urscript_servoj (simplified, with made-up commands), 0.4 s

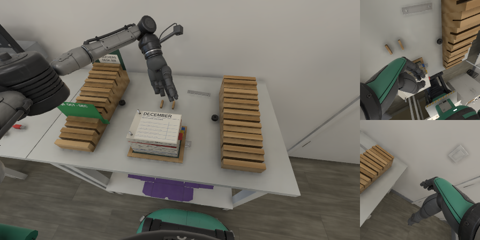R joints 116 105 -84 126 -93 76 -159, 405 -405 257, 1 1 -100, 100 0 1, 96, tips 15 -12 123, 21 106 124, 4 106 125, -13 107 122, -28 104 102. L joints 87 27 -81 56 120 -107 54, 477 87 137, -89 -42 -15, -20 9 98, 4, tips 15 -36 124, 24 -55 125, 7 -56 126, -10 -41 61, -22 -40 55. Torso joints 223. Base. Head 8 45. Camera 145 10 464, 59 10 -80, 14 -99 -2
right: servoj([2.0214, 1.8375, -1.4604, 2.1990, -1.6214, 1.3243, -2.7664])
right: rq_move(0)
right: set_thumb([0.015, -0.012, 0.123])
right: set_index([0.021, 0.106, 0.124])
right: set_middle([0.004, 0.106, 0.125])
right: set_ring([-0.013, 0.107, 0.122])
right: set_little([-0.028, 0.104, 0.102])
left: servoj([1.5141, 0.4637, -1.4143, 0.9777, 2.1001, -1.8697, 0.9474])
left: rq_move(244)
left: set_thumb([0.015, -0.036, 0.124])
left: set_index([0.024, -0.055, 0.125])
left: set_middle([0.007, -0.056, 0.126])
left: set_ring([-0.010, -0.041, 0.061])
left: set_little([-0.022, -0.040, 0.055])
set_torso([0.223])
set_base([0.000, 0.000, 0.0000])
set_head([0.1388, 0.7850])

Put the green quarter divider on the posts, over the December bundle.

right: servoj([2.0204, 1.8378, -1.4616, 2.1992, -1.6222, 1.3229, -2.7664])
left: servoj([1.5708, 0.7222, -1.3751, 1.3727, 1.9943, -1.6674, 1.0029])
left: rq_move(215)
left: set_thumb([0.015, -0.031, 0.124])
left: set_index([0.023, -0.061, 0.125])
left: set_middle([0.006, -0.062, 0.125])
left: set_ring([-0.010, -0.041, 0.064])
left: set_little([-0.022, -0.040, 0.058])
set_head([0.1398, 0.7842])
